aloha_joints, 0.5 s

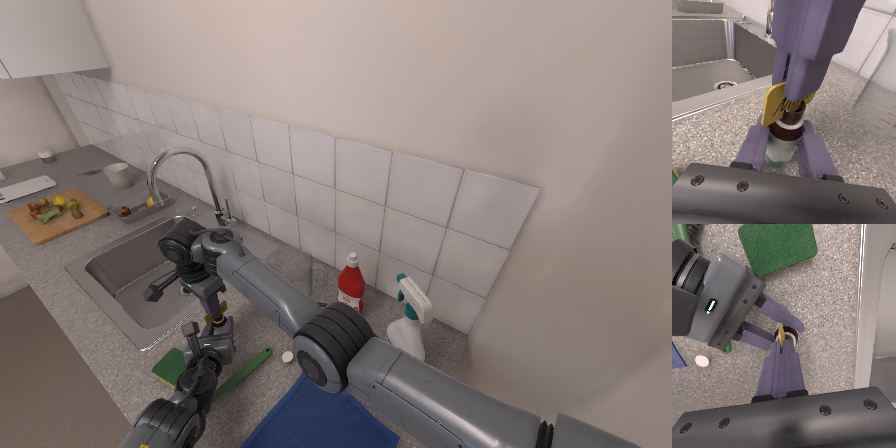R joints 71 -4 4 27 -31 -100 114, 720 -177 126, 0 0 -100, 99 15 0, 1. L joints 79 -7 -125 48 7 -17 -69, 723 -181 54, 74 -58 -35, -62 -78 0, 34. Torso joints 455. Base. Camera 219 -64 693, 54 -59 -60, -74 -67 0
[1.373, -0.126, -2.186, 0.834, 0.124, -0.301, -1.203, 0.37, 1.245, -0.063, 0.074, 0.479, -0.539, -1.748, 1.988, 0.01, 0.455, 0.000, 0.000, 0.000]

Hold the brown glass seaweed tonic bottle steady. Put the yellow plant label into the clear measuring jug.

[1.357, -0.136, -2.190, 0.804, 0.098, -0.270, -1.197, 0.00, 1.272, -0.065, 0.078, 0.466, -0.534, -1.763, 1.977, 0.00, 0.455, 0.000, 0.000, 0.000]
